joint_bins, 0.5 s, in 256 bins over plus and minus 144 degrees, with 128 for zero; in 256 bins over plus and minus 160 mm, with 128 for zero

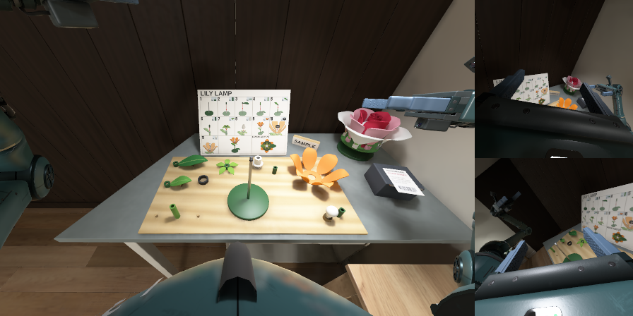R joints 28 44 20 101 -60 87 -17, 439 -301 376, 34 94 -7, 86 -34 -37, 110. L joints 72 35 -13 129 -115 82 33, 428 125 541, 76 -64 -7, -64 -77 5, 110. Torso joints 428. Base. Head 0 42. Camera 113 0 513, 74 0 -67, 0 -100 0

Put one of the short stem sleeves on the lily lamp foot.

124 127 125 132 122 123 129 154 122 130 129 129 130 127 124 152 128 128 128 128 128 128
